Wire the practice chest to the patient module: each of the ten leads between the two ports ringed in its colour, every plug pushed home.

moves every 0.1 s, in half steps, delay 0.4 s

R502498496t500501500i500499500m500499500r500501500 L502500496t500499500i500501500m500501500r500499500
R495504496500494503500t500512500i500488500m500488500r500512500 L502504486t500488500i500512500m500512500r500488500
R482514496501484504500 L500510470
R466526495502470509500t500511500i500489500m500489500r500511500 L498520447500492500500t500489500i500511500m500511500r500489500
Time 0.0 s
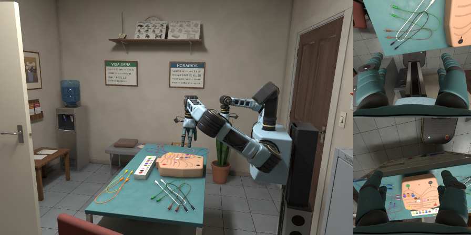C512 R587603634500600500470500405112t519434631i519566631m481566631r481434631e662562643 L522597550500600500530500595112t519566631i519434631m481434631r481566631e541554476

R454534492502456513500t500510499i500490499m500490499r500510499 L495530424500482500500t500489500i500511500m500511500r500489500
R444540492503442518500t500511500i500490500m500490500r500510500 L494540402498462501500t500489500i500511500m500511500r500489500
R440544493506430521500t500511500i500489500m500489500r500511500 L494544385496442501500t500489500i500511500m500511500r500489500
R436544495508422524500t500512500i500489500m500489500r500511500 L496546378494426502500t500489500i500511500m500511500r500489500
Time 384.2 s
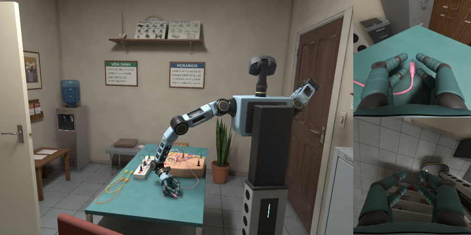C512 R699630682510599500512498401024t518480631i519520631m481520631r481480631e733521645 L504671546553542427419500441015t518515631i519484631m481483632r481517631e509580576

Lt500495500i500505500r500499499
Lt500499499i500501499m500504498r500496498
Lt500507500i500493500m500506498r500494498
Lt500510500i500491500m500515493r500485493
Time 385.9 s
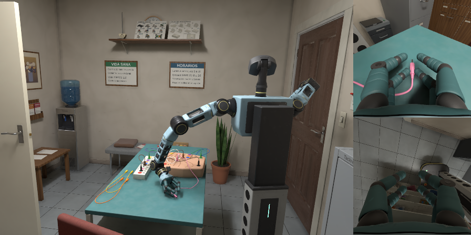C512 R699630682510599500513498401024t518480631i519520631m481520631r481480631e733521645 L505671546553542427419500441017t519517631i519483631m481489631r481512631e508580576

L488436608513496540500
L481420609516492548500
L473398595519490556500e516336565
L465378573523486560500
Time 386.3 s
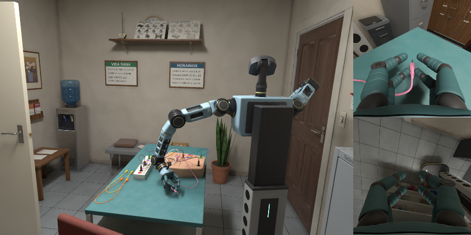C512 R699630682510599500512498401024t518480631i519520631m481520631r481480631e733521645 L504665549551545427419498442017t518517631i519483631m481489631r481512631e504568579

L460370560527484562500
L449372555532480563500
L438384561535478564500
L422412573537478560500
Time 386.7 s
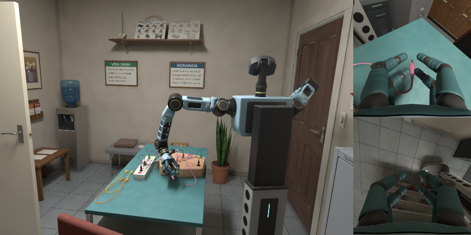C512 R699630682510599500512498401024t518480631i519520631m481520631r481480631e733521645 L501653567539563432423482439017t518517631i519483631m481489631r481512631e503543590

L409440583539478556500
L398472591541478552500
L395496593541478549500
L397524592543478545500
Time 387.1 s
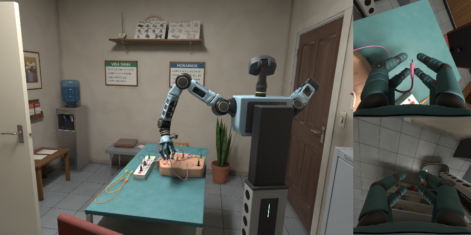C512 R699630682510599500512498401024t518480631i519520631m481520631r481480631e733521645 L491629581512586451442466426017t518517631i519483631m481489631r481512631e516513595

L401546589544480542500
L416574575542482536500
L434598559540484533500
L455610541535488527500
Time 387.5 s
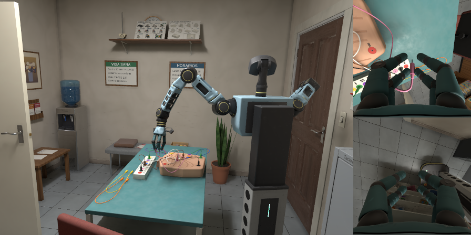C512 R699630682510599500513498401024t518480631i519520631m481520631r481480631e733521645 L473622597487595473465470411017t518517631i519483631m481489631r481512631e521507595

L472610526528490521500
L484596512521494514500
L494580502513496510500
L500560497
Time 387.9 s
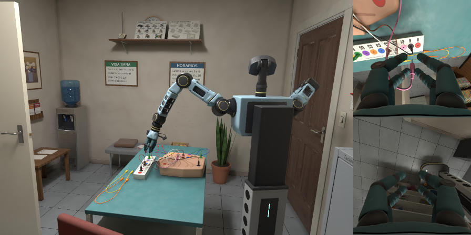C512 R699630682510599500512498401024t518480631i519520631m481520631r481480631e733521645 L457634612467594494481487403017t518517631i519483631m481489631r481512631e515517603

L502544496
L502524496e491524494
Le494506489
L502502496502500499500
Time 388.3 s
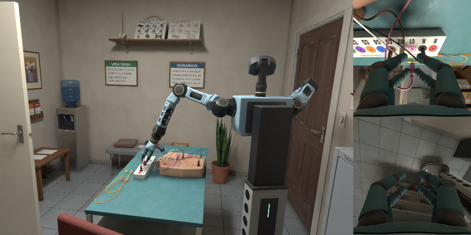C512 R699630682510599500513498401024t518480631i519520631m481520631r481480631e733521644 L453651616458591505487499401017t518517631i519483631m481489631r481512631e511533615

hold
hold
hold
L502492499
